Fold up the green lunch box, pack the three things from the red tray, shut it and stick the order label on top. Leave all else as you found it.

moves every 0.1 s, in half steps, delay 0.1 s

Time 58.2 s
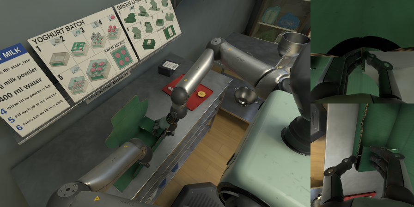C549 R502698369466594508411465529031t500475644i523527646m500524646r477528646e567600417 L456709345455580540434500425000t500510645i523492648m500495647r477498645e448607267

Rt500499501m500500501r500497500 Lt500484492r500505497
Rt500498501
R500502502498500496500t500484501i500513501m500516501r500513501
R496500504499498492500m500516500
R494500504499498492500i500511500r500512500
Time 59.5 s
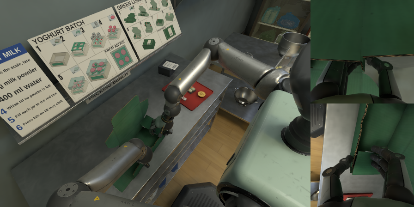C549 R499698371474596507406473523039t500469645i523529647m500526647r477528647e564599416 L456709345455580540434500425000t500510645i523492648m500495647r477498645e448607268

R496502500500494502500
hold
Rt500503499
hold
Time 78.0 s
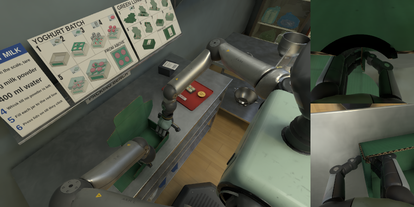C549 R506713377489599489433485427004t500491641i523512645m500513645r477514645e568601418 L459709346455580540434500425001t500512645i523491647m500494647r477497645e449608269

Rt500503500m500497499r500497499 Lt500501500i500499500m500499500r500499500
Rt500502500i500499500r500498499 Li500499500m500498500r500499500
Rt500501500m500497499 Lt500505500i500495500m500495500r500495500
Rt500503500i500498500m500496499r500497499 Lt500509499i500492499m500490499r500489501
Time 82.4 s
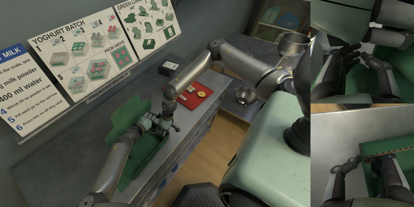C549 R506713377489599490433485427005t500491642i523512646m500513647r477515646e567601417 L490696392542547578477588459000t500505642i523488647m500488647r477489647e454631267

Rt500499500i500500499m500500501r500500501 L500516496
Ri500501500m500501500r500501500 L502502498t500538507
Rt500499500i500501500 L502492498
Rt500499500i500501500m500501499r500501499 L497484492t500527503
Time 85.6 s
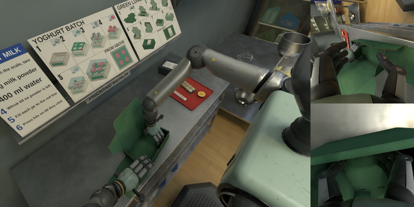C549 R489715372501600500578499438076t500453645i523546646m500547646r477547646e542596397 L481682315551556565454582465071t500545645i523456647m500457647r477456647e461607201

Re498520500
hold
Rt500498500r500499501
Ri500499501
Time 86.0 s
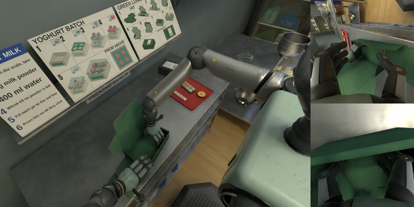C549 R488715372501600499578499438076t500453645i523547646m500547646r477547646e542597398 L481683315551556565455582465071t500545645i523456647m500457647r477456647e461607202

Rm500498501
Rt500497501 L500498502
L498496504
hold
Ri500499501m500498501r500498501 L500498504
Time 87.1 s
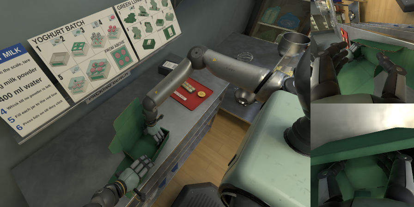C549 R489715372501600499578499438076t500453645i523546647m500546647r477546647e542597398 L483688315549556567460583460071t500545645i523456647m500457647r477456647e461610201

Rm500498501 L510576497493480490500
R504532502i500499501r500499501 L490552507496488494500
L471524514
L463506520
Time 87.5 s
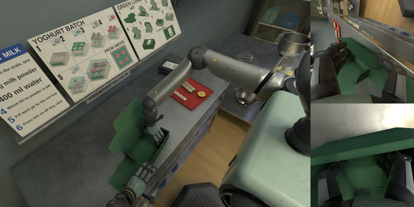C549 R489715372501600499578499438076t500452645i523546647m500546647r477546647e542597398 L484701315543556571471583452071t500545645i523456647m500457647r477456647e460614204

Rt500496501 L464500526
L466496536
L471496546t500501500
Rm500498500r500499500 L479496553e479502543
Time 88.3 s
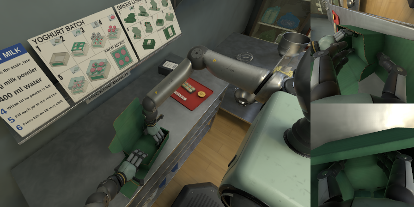C549 R489715372501600500578499438076t500453645i523546647m500546647r477546646e542597398 L474701334543556571471583452072t500547645i523456647m500457647r477456647e453618222

Rt500495500i500499500 L539500544
L546500531
Rr500499501 L547502519t500499500
L545502511
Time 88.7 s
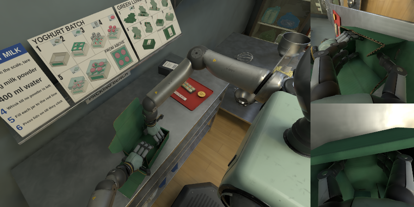C549 R489715372501600500578499438076t500453645i523546646m500546646r477546646e542597398 L483702342543557571471583452073t500547645i523456647m500457647r477456647e452621227

L536502504
Rm500498501 L522502501
Rt500495500i500500501 L502500500
L463498490t500499500e498484494
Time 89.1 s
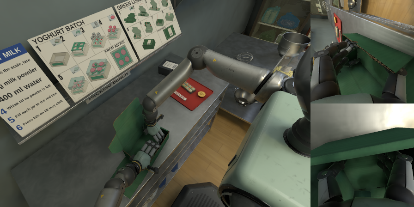C549 R489715372500600499578499438076t500452645i523546646m500546646r477546646e542597398 L489702343543556571471583452072t500547645i523456647m500457647r477456647e452622227

L428498477
L427498459t500499500
L440498444
Rt500494500 L448496435
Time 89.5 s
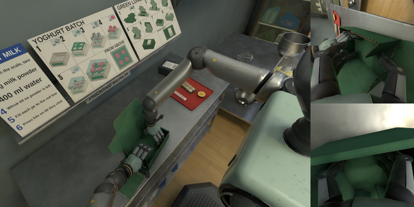C549 R489715372501600499578499438076t500453645i523547646m500547646r477547646e542597398 L476701336543556571471583452072t500546645i523456647m500457647r477456647e453618220

L448494431
L444494431
Rt500494501 L442494434
L442496432496502502500
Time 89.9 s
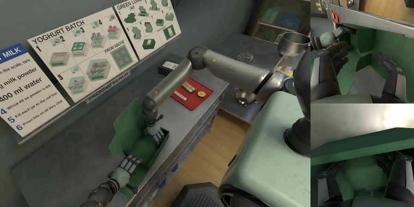C549 R489715372501600499578499438076t500452645i523546646m500546646r477546646e542598398 L464700320543556571471583452071t500546645i523456647m500457647r477456647e457613209

Ri500499502 L442502432494502504500
Rm500497502 L442508438492500505500e509482481
L448516443490500505500e503484492
Rt500494500i500500501 L470528470
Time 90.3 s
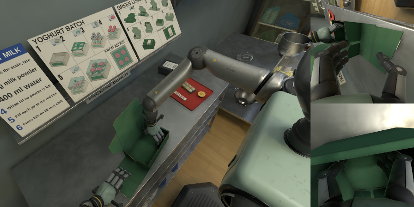C549 R489715372501600499578499438076t500452645i523546647m500546647r477546647e542597398 L452701304541560568468580449071t500546645i523456647m500457647r477456647e459610204

Rm500498501r500500501 L492538493
L502532506
L502518506
L500508504
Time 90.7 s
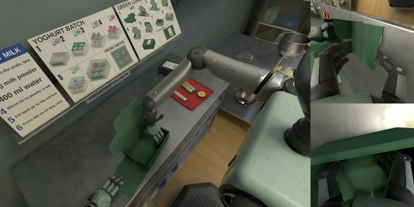C549 R489715372501600499578499438076t500452645i523546647m500546647r477546647e542597398 L449707302541562567468579447071t500546645i523456647m500457647r477456647e458612207

Lt500502500
Lt500503500
Rm500498500 Lt500504500
Rt500493500i500501500 L502502504
L507502512t500505500
L511502521
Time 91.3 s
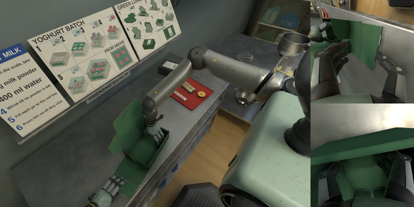C549 R489715372501600499578499438076t500452645i523546647m500546647r477546647e542597398 L449708302541562567468578447069t500544645i523456647m500457647r477456647e458612207

L514502527t500506501
Rt500494500 L514502525
L513504521t500505501
Rr500501501
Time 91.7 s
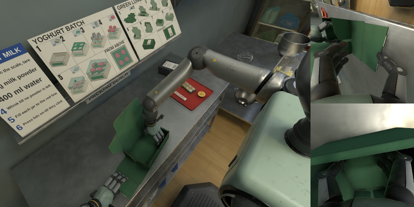C549 R489715372501600499578499438076t500452645i523546647m500546647r477546647e542598398 L451707305540563566467578446073t500547645i523456647m500457647r477456647e458612208

hold
Rm500499501 Lt500501501
Rt500495500 L509508515t500500501
L507500510
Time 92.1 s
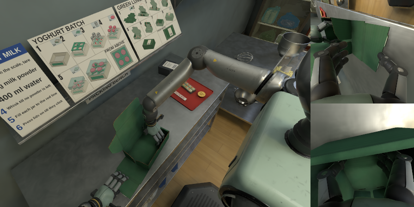C549 R489715372501600499578499438076t500452645i523546646m500546647r477546647e543598398 L451707305539564566467577445074t500548645i523456647m500457647r477456647e457612208

Ri500502501 L504490506t500499501
L504482506
Rt500495500 L505472508t500498501i500501500m500501500r500501500
L507464514t500491500i500503500m500503500r500503500
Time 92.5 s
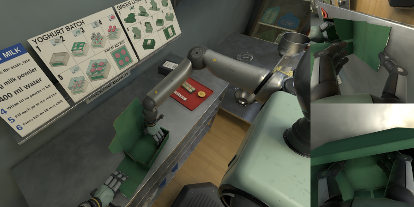C549 R489715372501600499578499438076t500453645i523547647m500547647r477547647e543597398 L451705305540563566467578446077t500551645i523456647m500457647r477456647e458611207

Rr500501500 L511460519
L518456531
Ri500501500m500498500 L525458543t500489500i500503500m500502500r500502500
L533468552t500488500m500503500r500503500
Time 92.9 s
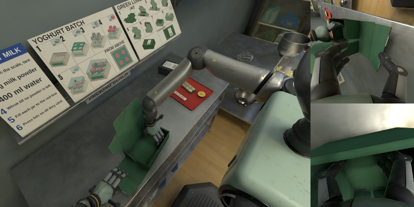C549 R489715372501600499578499438077t500453645i523547647m500547647r477547646e542598398 L453696308540563566467577446074t500551645i523459647m500459647r477459647e459608205

L538482562t500487500i500503500m500504500r500504500
R504532500r500501501 L542502565t500488500i500505499m500505499r500505499e480508535
L536518558t500492500i500508499m500508499r500508499
Rm500498501 L527524542t500494500i500510499m500509499r500509499
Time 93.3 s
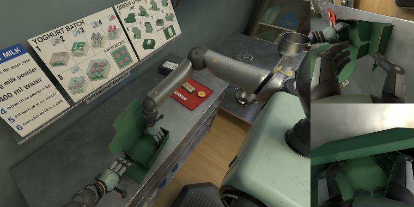C549 R489715372500600499578499438077t500452645i523546646m500546646r477546646e543598398 L460692320540563566467578446050t500531643i523463646m500464647r477463646e455609211

Ri500501501 L518526527t500494499i500510499m500510499r500510499
L507522510498498500500t500493499i500509499m500509499r500509499
Ri500501502m500498502r500501502 L498518496492498505500t500493499i500509499m500509499r500509499
L491516485483500511500t500494499i500508499m500508499r500508499
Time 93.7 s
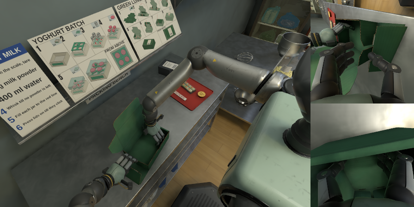C549 R489715372501600499578499438077t500452644i523547646m500547646r477547646e543598398 L462696324540564566467577445028t500521641i523475645m500475645r477475645e454611214

L484516475477500514500t500495499i500508499m500508499r500508499
L482520469473500516500t500496500i500507499m500507499r500507499
Rt500496501 L482524469473500518500t500494499i500506499m500506499r500506499
L482530475473500518500t500497500i500504500m500504500r500504500
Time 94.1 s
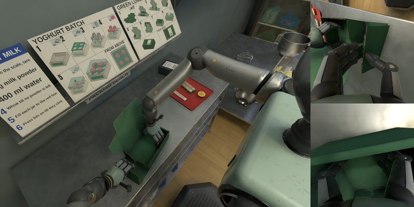C549 R489715372501600499578498438077t500452644i523546647m500547647r477547647e542598398 L458701317532578554460563433012t500514640i523484644m500484644r477484644e453608215

Rr500500501 L485530479475500516500t500502502i500501501m500501501r500501501
L491520489483500509500t500510506i500495503m500495503r500495503
Ri500501500m500497500 Lt500511506r500495502
Rt500501501i500499500m500499500r500499500 Lt500510504m500496501
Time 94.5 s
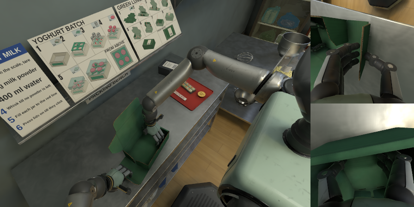C549 R488715372501600499578499438077t500452645i523547647m500547647r477547647e542598398 L456706313525587541455549425016t500517643i523483646m500484646r477483646e452607219

Rt500505500i500497500m500497500r500497500 Lt500507502
Rt500509500i500495500m500495500r500495500 L500500502t500501500
Rt500508500 Lt500498499
Rt500506500i500496500m500495500r500496500 Lt500496499i500501500m500501500r500501500
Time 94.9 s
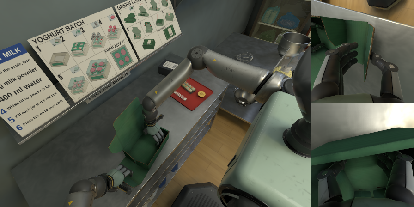C549 R488715372501600499578499438077t500453645i523547646m500547646r477547646e542598398 L456706313525588541455548425025t500524646i523481647m500481647r477481646e452607219

Rt500504500m500496500 L495510492502500500500t500495499i500502500
Rt500503500i500497500m500497500r500497500 L489520481t500492497i500504499m500503499r500503499
Rt500502500m500497501r500497501 L489518483502500500500t500488495i500506498m500506498r500505498
Rt500501500i500498501r500498501 Lt500485494i500508497m500508498r500508498
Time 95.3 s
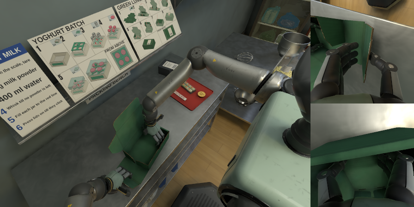C549 R488715372500600500578500438077t500453644i523547646m500547646r477547645e542598398 L454709310525587542455549425017t500518644i523484646m500483646r477483646e453608217

Rm500498501 Lt500502502i500501501m500500501r500500501
Rt500501501 Lt500502504i500501502m500501502r500501502
Lt500508504i500501502m500502502r500502502
Rt500500501i500498501 Li500504500m500504500
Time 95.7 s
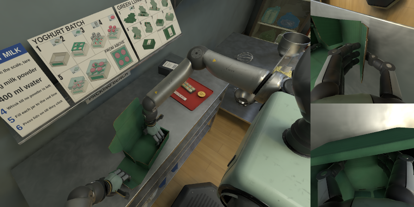C549 R488715372500600499578499438077t500453644i523547646m500548646r477548646e543598398 L454709310525587543455550426010t500513644i523487646m500486646r477486646e453608217

Li500506500m500506500r500505500
Lt500502500i500506500m500506500r500506500
Li500505500m500505500r500506500
Lt500497499i500501499m500501499r500502499
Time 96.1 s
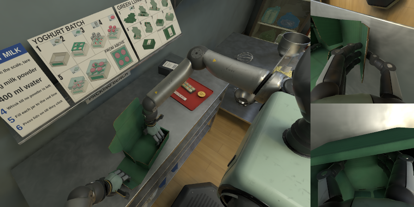C549 R488715372500600500578499438077t500453644i523547646m500548646r477547646e543598398 L454709310525587543455550426008t500518645i523492647m500492647r477491647e453608217

Lt500490497i500504498m500504498r500503498
Lt500497500i500502500m500502500r500502500
hold
Lt500497499i500502499m500501499r500501499
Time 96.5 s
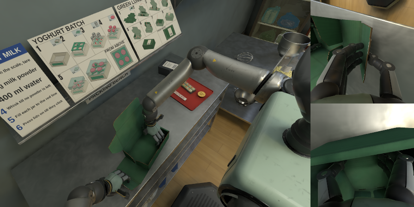C549 R488715372500600500578499438077t500453644i523547646m500548646r477547646e543598398 L454709310525587543455550426002t500514645i523495647m500495646r477495646e453608217

Lt500490495i500505497m500504497r500504497
Lt500485493i500507496m500506496r500506496
Lt500487494
Lm500506498r500506498
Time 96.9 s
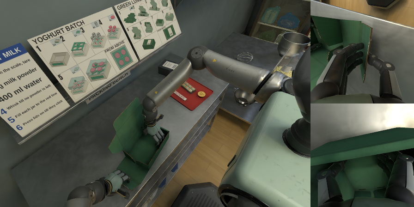C549 R488715372500600500578499438077t500453644i523547646m500548646r477547646e543598398 L454709310525587543455550426000t500513644i523496646m500496645r477496645e453608217

Li500507497
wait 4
L500502502
hold
hold
L502488504496500500500
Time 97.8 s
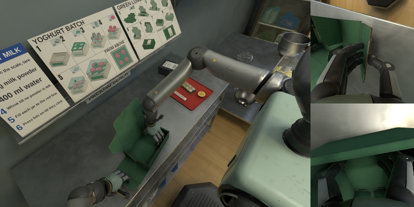C549 R488715372500600500578499438077t500453644i523547646m500548646r477547646e542598398 L454709310525587543455550426000t500513644i523496646m500496646r477496646e453609217

L505476510490500505500
L511462517481500511500e486474535
L518452527473500516500e476464564
L525442543467500520500e474454596
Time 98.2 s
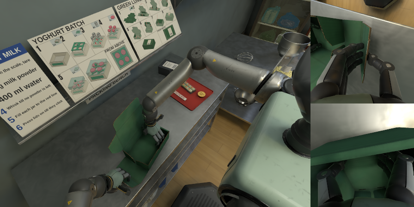C549 R488715372500600500578499438077t500453644i523547646m500548646r477547646e543598398 L455703313520592534453540421000t500512644i523496646m500496646r477496646e450603224

L533438554465500522500
L542444567465500520500t500488495i500508497m500507497
L547458573467500518500
L544474567473502516500e516456651
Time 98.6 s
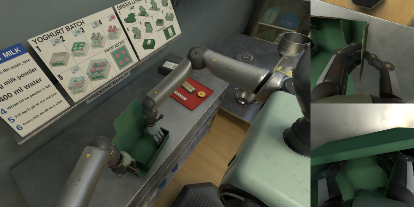C549 R488715372500600500578499438077t500453644i523547646m500548646r477547646e542597398 L461692322507599513449515415000t500512643i523496646m500496646r477496646e446596246

L535488554481502511500e526458623
L531496548485500509500e533462608
L529498544486500507500e538466598
L520500529490500505500e526480560
